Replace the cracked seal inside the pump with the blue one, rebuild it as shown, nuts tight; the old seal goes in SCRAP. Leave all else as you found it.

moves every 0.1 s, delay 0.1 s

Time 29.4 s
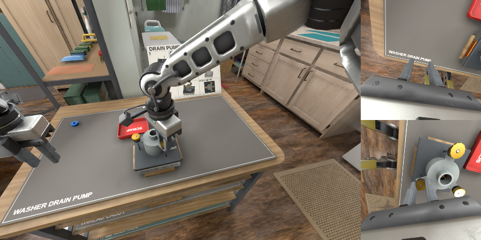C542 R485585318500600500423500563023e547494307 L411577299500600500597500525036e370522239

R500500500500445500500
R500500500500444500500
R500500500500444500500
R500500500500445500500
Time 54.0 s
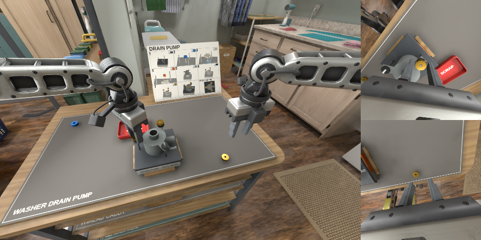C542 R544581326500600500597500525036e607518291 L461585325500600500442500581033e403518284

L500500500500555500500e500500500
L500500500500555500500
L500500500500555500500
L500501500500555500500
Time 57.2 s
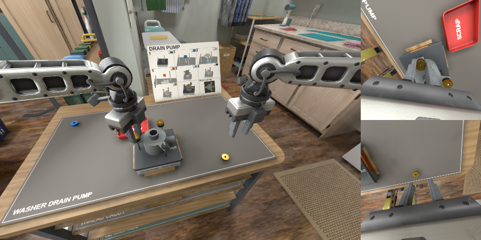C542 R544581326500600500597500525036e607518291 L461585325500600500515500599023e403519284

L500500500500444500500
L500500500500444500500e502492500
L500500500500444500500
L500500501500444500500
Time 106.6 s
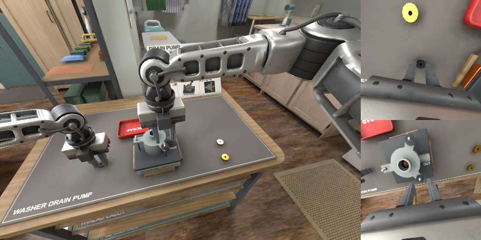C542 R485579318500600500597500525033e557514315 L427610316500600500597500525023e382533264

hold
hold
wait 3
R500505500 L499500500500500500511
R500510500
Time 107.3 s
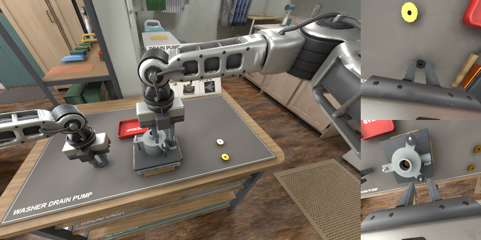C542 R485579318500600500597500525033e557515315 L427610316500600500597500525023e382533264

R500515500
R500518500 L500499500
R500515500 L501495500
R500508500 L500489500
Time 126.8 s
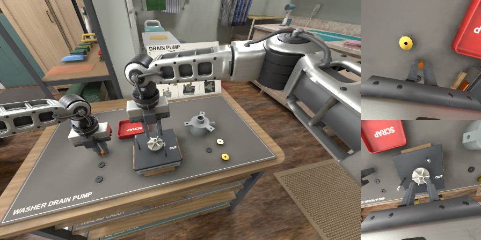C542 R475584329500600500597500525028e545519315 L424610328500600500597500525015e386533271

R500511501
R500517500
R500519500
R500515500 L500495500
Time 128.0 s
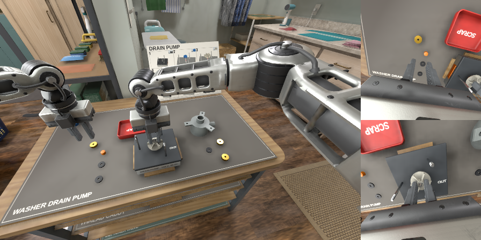C542 R475593329500600500597500525017e545524316 L415583326500600500597500525037e381521263

R500491500 L477490494
R500483500 L485497497
R500477500 L491499499
R500474500
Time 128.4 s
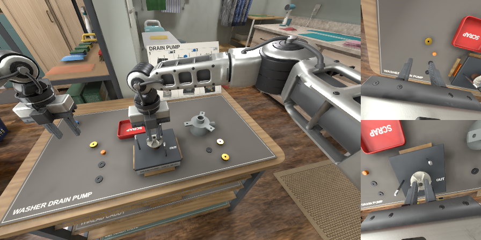C542 R475586329500600500597500525017e545521316 L408580324500600500597500525042e378521259

R500474500
R500477500e500485498
R500481500
R500488500 L500501499
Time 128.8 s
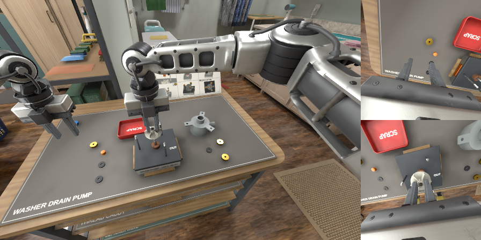C542 R475576329500600500597500525017e546515315 L408581324500600500597500525042e378521259

R500493500
L500500500
hold
hold
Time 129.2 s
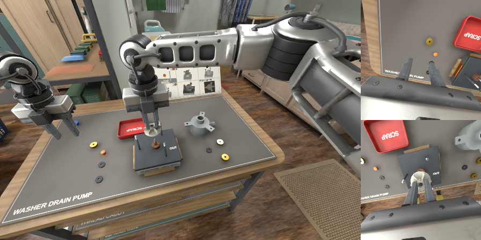C542 R475575329500600500597500525017e546514315 L408581324500600500597500525042e378521259

R504500501 L506500501
R510500503 L513499501
R520500506 L525498501
R530500508 L537498502
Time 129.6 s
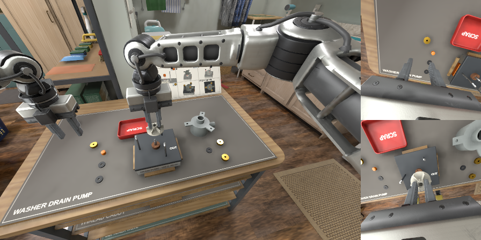C542 R480575330500600500597500525017e550514315 L414580325500600500597500525042e380521261

R539500510 L547497503
R546500512 L553497504
R549500512 L555496504e525492528
R549500512 L555496504
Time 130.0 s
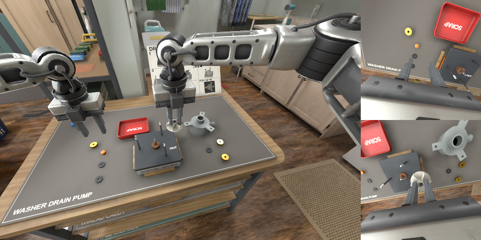C542 R498575335500600500597500525017e567515313 L436579326500600500597500525042e388519272

R548500512 L555496504
R548500513e537501487 L556497504
R549501513e535500485 L555497504
R549501513 L552497503
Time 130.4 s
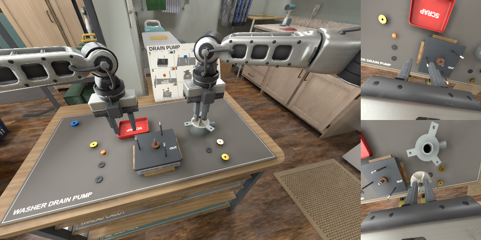C542 R520575341499600500597500525017e584515308 L460577328500600500597500525042e403517284

R546504511 L544500503
R540507510 L534504502
R529511508 L520514501
R518512505 L508523501
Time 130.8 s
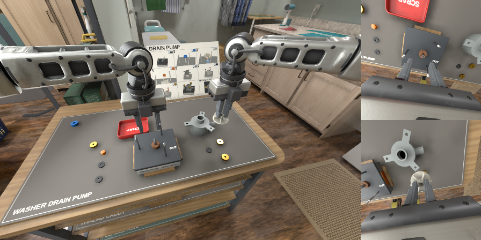C542 R537577345500600500597501525017e594518302 L475580329500600500597500525042e414518290

R509510503 L501527501
R504506501 L499525500
R501503500 L499518500
L500510500
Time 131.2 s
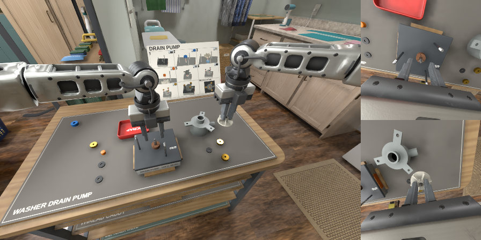C542 R539581346500600500597500525017e596520301 L475590329500600500597500525042e415524291

L500504500
hold
hold
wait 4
L500505500
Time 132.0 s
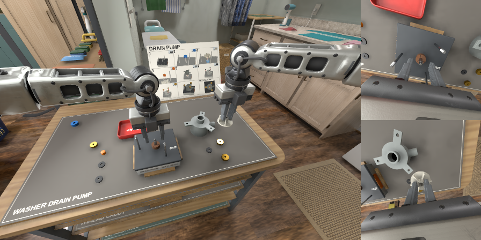C542 R539581346500600500597500525017e596520301 L475591329500600500597500525042e415524291

L500511500
L500517500
L500519500
L500515500
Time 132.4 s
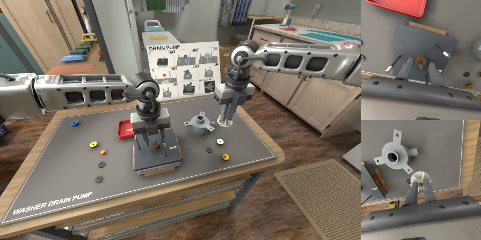C542 R539581346500600500597500525017e596520301 L475597329500600500597500525042e415528291

L500509500
hold
L500501500
L500500500500500500481
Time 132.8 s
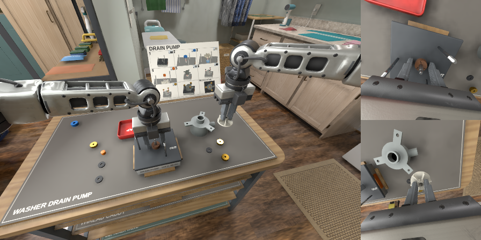C542 R539581346500600500597500525017e596520301 L475600329500600500597500525042e416529291

hold
hold
hold
L500499500
L500495500500500500493
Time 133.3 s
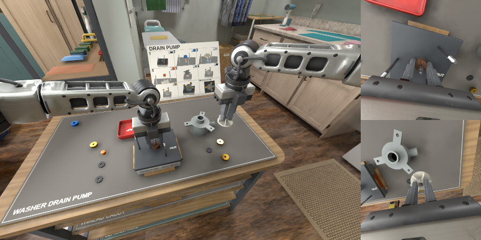C542 R539581346500600500597500525017e596520301 L475600329500600500597500525029e416529291

L500489500500500500504e500491500
L500481500
L500474500
L500471500
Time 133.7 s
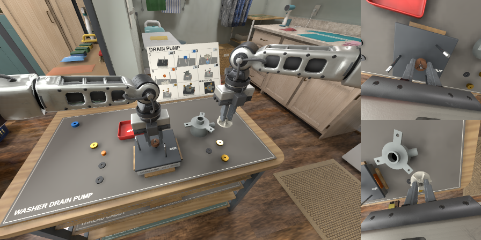C542 R539582346500600500597500525017e596520301 L475593329500600500597500525029e415525291

L500470500
L500474500
L500477500
L500485500
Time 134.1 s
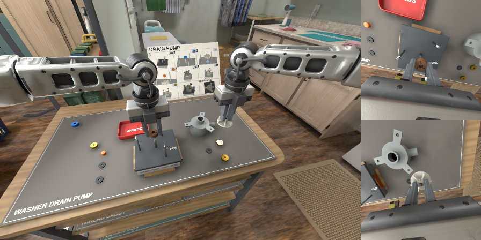C542 R539582346500600500597500525017e596520301 L475581329500600500597500525029e414520290

L500491500
hold
hold
hold
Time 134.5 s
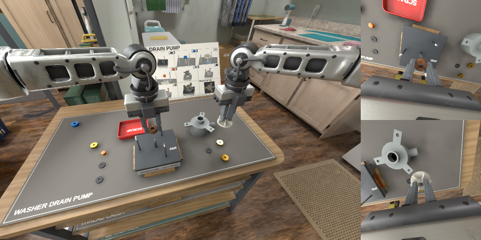C542 R539582346500600500597500525017e596520301 L475579329500600500597500525029e414518290

L496500504500501500500
L491500508500503500500
L482500516500505500500
L474500523500508500500
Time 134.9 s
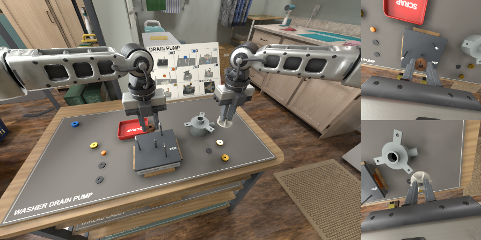C542 R539582346500600500597500525017e596520301 L471579333500600500598500521029e413519290

L466501530500510500500
L461503534500511500500
L461509534500511500500
L464517531501510501500
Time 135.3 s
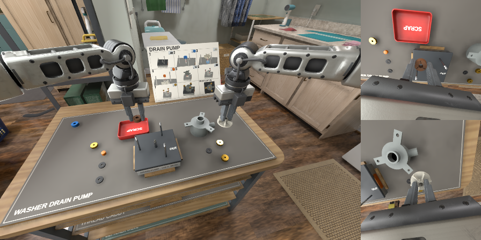C542 R539582346500600500597500525017e596520301 L455581347501600499600499505029e412522289

L472529525501508501500
L481537518501506500500
L490535510501504500500
L496527504
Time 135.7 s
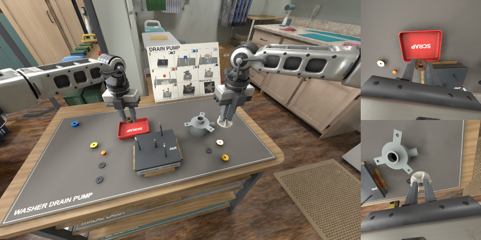C543 R539582346500600500597500525017e596520301 L446594354500600500600500496029e414530290

L499517501
L500510500
L500504500
hold
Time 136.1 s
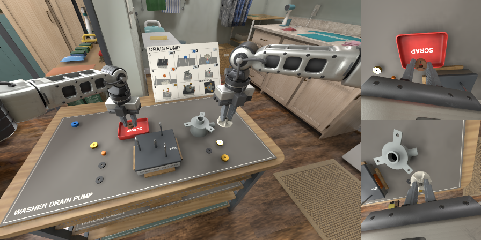C542 R539582346500600500597500525017e596520301 L445600355500600500600500496029e414533291

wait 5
L500503499
L500508498
L500515497
L501519497
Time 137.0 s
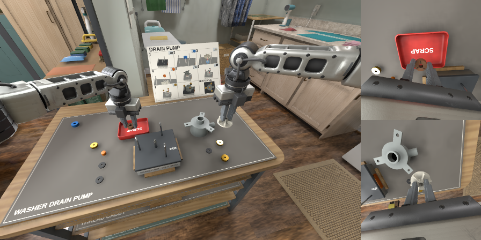C542 R539582346500600500597500525017e596520301 L445602354500600500600500496029e414534290

L501519498
L500515500
L500510500
L500505500
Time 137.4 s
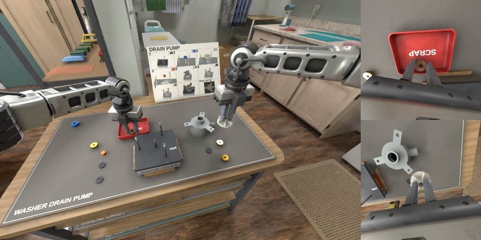C542 R539582346500600500597500525017e596520301 L446609354500600500600500496029e415538290

L500502500
hold
hold
L500500500500500500513
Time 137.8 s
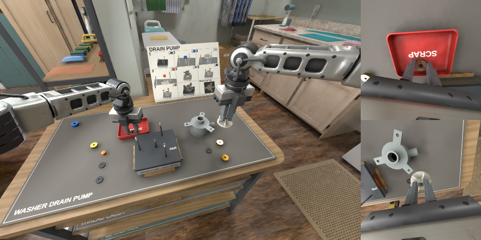C542 R539582346500600500597500525017e596520301 L446610354500600500600500496029e415538290

hold
hold
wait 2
L500495500
L500488500
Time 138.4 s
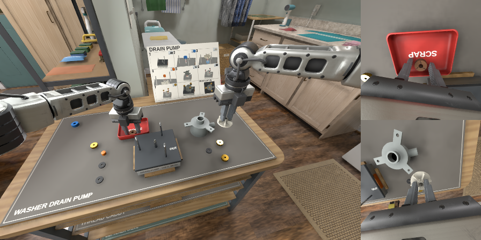C542 R539582346500600500597500525017e596520301 L446610354500600500600500496042e415538290

L500478500
L499472500
L497475501500496500500
L493482502501490500500
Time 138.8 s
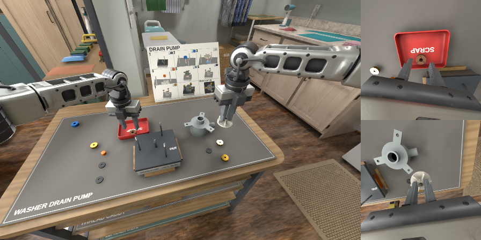C542 R539582346500600500597500525017e596520301 L445599354500600501600500498042e413532290

L484490503503479501500
L475496505506467501500
Re499500500 L467501507508456499500e480495490
L461503509510449498500
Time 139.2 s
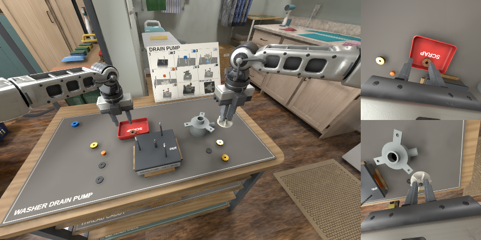C542 R539581346500600500597500525017e596519301 L435596356498600508590499543042e406529287

L459503510511446496500
L460503509511445494500
L460504509512445492500
L459504509513446490500
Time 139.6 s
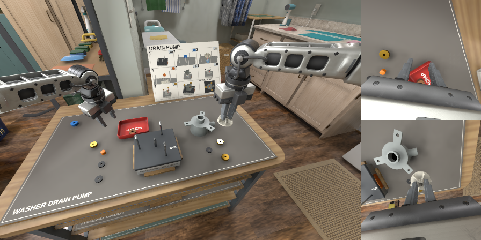C542 R539580346500600500597500525017e596519301 L417597360494597521530481594042e398529281

L459504509513447488500
L459504509514447487500
L459504509514448485500
L459503509515449483500
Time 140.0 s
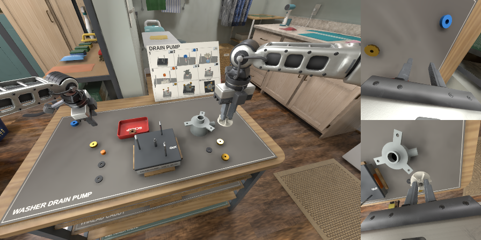C542 R539580346500600500597500525017e596519301 L399599364490593535451465580042e391532276

L459502509515449482500
L460503509515450480500
L461503509516453479500e494506493
L464503508515457480500
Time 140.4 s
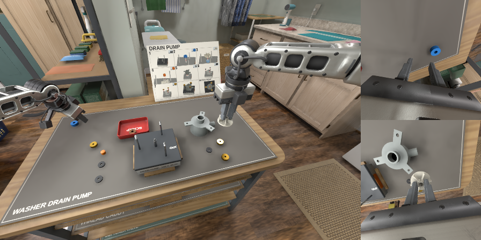C542 R539580346500600500597500525017e596519301 L382600368487587547404477516042e388536272

L471502506512466483500
L479502504509475487500
L487501503507485491500
L493501501504492495500
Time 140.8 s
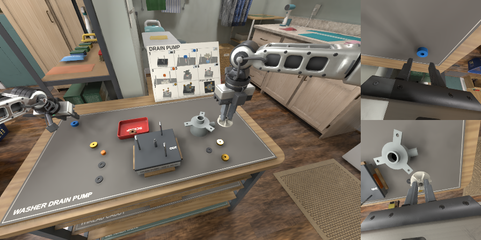C542 R539581346500600500597500525017e596519301 L372601370484583554403498475042e387539271

L497500501
L499499501500499500500
hold
hold
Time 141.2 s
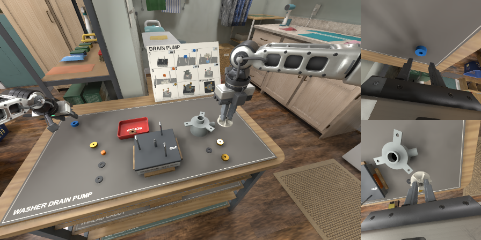C542 R539581346500600500597500525017e596519301 L371601370484583554404500471042e387539271

hold
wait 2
L503502498
L506506497
L504513498
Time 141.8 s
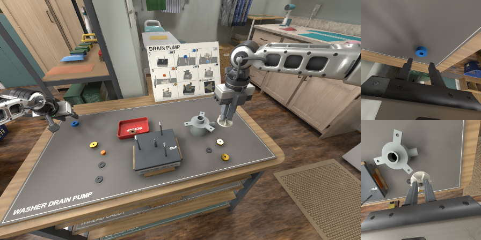C542 R539581346500600500597500525017e596519301 L373602370484583554404500472042e387539270

L502519499
L501517500
L500509500
R500500500 L500503500
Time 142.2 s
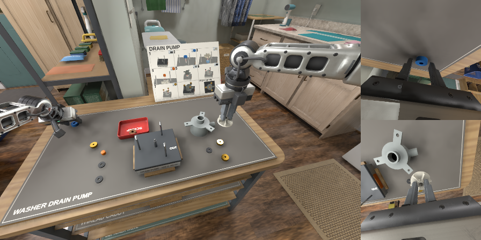C542 R539581346500600500597500525017e596519301 L373609369484583554404500472042e388542271

L500501500
hold
L500500500500500500481
hold
hold
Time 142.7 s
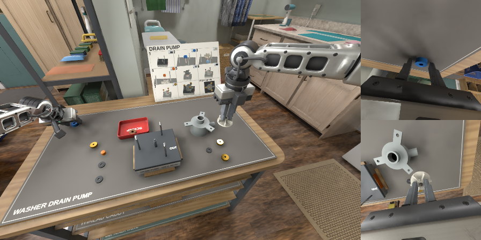C542 R539581346500600500597500525017e596519301 L373609369484583554404500472030e388542271

hold
hold
L500496500500500500493
L500491500500500500504
L499486500
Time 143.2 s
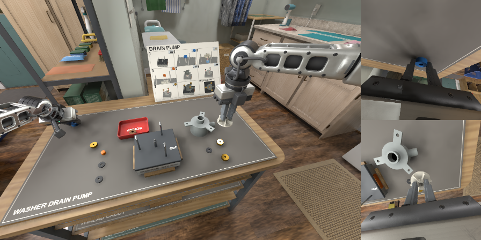C542 R539581346500600500597500525017e596519301 L373607369484583554404500472029e388541271

L500485500
L500488500
L500493500
hold
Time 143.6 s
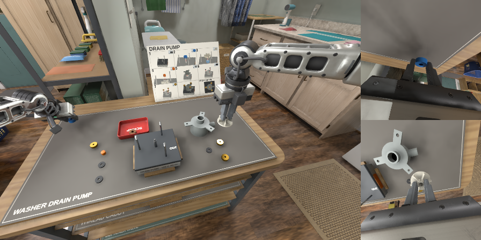C542 R539581346500600500597500525017e596519301 L373602369484583554404500472029e387539270

L500499500
hold
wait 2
L505500498
L511500495
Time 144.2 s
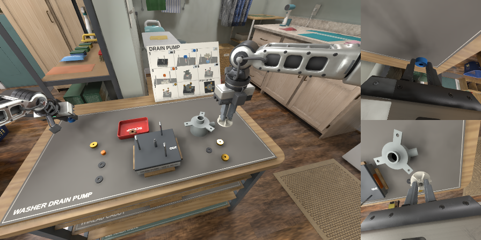C542 R539581346500600500597500525017e596519301 L374602369484583554404500472029e386539269

L520500491
L530500487
L539500483
L545500480
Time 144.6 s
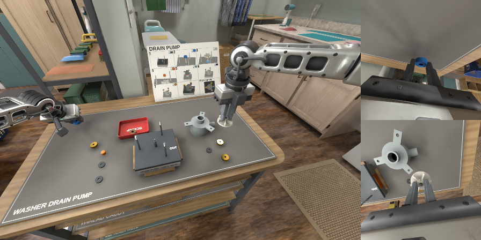C542 R539581346500600500597500525017e596519301 L386602364484582554404500472029e383537266

L548501479e496496495
L547502480e499497499
L542505482e502500503
L535509485
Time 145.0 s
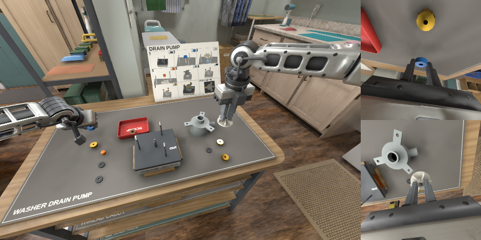C542 R539581346500600500597500525017e596519301 L406603355484582554404500471029e382536265

L522513491
L511515496
L504512499
L501508499
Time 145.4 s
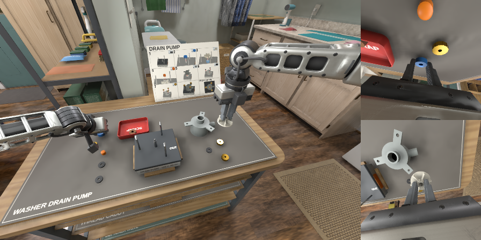C542 R539581346500600500597500525017e596519301 L412608352484583554404500471029e383539266

hold
hold
hold
L500501500500500500513
hold
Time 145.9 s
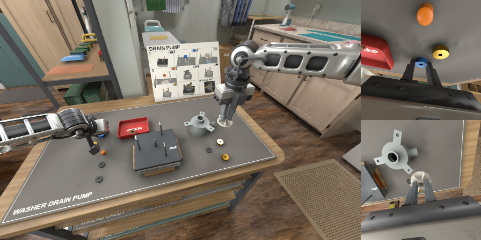C542 R539581346500600500597500525017e596519301 L412609352484583554404500472038e383539266

hold
hold
L500499500498500499500
L500499500494500498500
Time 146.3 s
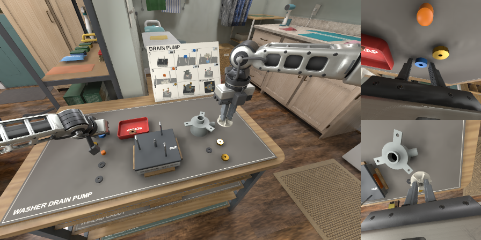C542 R539581346500600500597500525017e596519301 L412609352484583553404500472042e384539266

L499500500488500497500
L500501500482500495500
L501501499479500494500
L501501498478500494500
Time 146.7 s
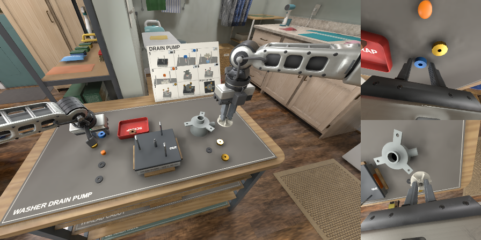C542 R539581346500600500597500525017e596519301 L412610352490594532404500471042e388537272

L501501498479500494500
L501502499481500494500
L501502499485500495500
L501501499491500497500
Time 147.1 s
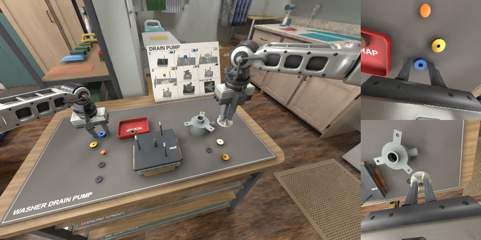C542 R539581346500600500597500525017e596519301 L412610351499600504404500472042e398538281

L500501499495500499500
hold
L500500500
hold
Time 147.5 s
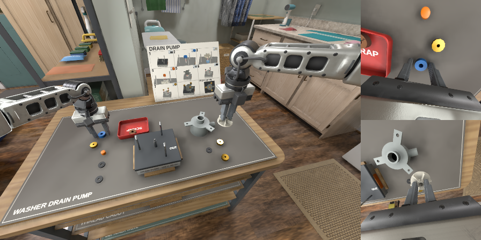C542 R539581346500600500597500525017e596519301 L413610351500600500404500472042e400539282

L499500500500500500481
hold
hold
hold
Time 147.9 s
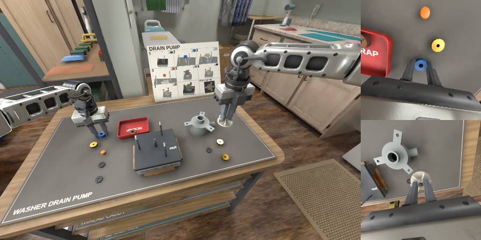C542 R539581346500600500597500525017e596519301 L413610351500600500404500472029e400539282

L500498500
L500494500500500500493
L500489500500500500504
L500485500
L500485500
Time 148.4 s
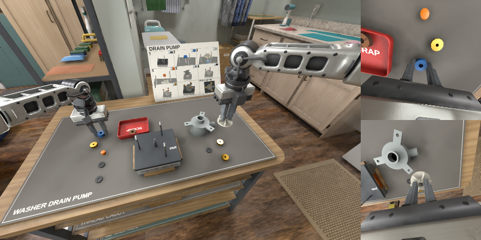C542 R539581346500600500597500525017e596519301 L413607351500600500404500472029e399537282

L500490500
L501495500
hold
hold
